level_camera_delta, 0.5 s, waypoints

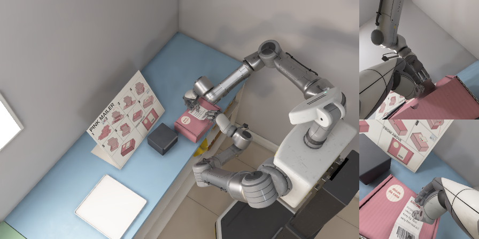R 88 1651 1088, 28 95 -15, -75 31 59, 22, tips 15 32 134, 25 70 136, 6 70 135, -11 70 131. L 159 1653 1048, -67 53 52, 41 85 -33, 0, tips 18 -46 133, 19 -56 135, 7 -48 68, -11 -47 60. Base. Camera 2527, 1 85 53, 100 -1 0

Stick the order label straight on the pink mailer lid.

R506513495500500500501t500500500i500500500m500500500r500501500 L500500500t501480492i504527485m500500500r500500500 B500500500
